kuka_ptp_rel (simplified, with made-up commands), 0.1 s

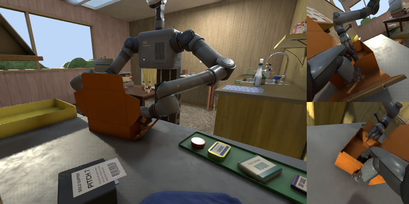R joints 25 28 -29 91 72 -84 -63, 503 -98 39, -5 0 -100, -15 99 1, 39, tips 17 24 123, 26 76 124, 6 83 124, -15 79 121. L joints 23 55 -43 96 119 -55 -70, 452 122 43, -16 -41 -90, -17 91 -39, 0, tips 17 -34 108, 24 -52 109, 6 -45 63, -14 -43 55. Torso joints 722. Base. Camera 964 526 339, -82 -51 -27, -53 85 1

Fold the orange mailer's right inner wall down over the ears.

R: PTP_REL {A1 0.09, A2 -0.02, A3 -0.21, A4 -0.19, A5 -0.18, A6 0.06, A7 -0.22}
R: GRIP(36.7)
R: SET_thumb({thumb_x 0.0, thumb_y 0.9, thumb_z -0.1})
